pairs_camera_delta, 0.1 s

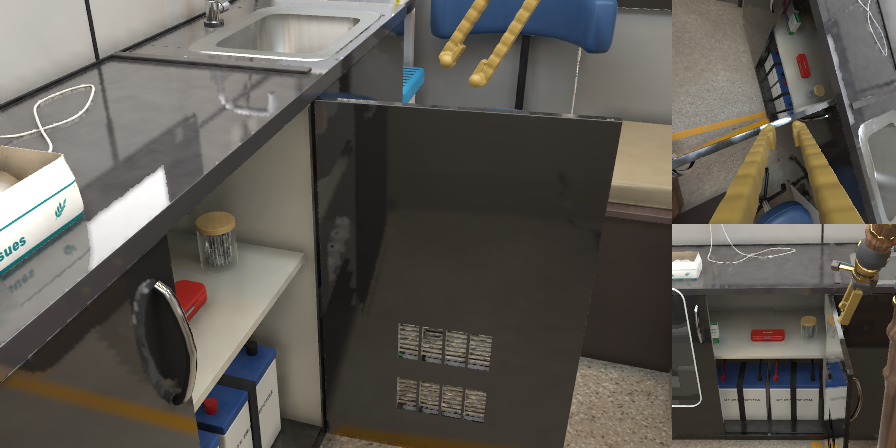R 211 -258 1162, -48 77 43, -80 -58 14, 34. Camera 730, -2 -88 -48

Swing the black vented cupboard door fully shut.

position x=+49 y=+13 z=+27 rotation rx=-2.3 ry=+3.5 rz=-4.2
